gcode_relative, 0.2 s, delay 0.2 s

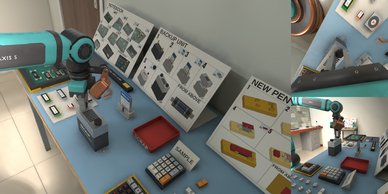R 599 -108 132, 0 0 -100, 88 47 0, 23. Camera 186 -557 651, 70 35 -63, 50 -86 8

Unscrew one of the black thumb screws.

G91 G1 X0.0 Y0.0 Z0.0 A0.0 B0.0 C24.0 S0.3
